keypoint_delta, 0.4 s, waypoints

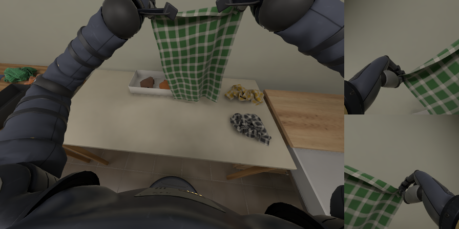R 208 101 496, 7 64 77, 6 -77 63, 0, tips 12 48 120, 17 61 125, 4 59 125, -13 53 121, -27 55 109. L -67 127 522, 13 64 75, 0 76 -65, 0, tips 13 -43 124, 21 -50 126, 4 -49 126, -13 -47 122, -28 -49 110. Base. Head 8 55. Camera 1465, 0 82 57, 100 0 0

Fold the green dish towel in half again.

R502501504501501497502501498t508525485i503478491m501489495r500500500l500500500 L502477506489499503492498502t508462478i497523488m501514492r500500500l500500500 B500500500
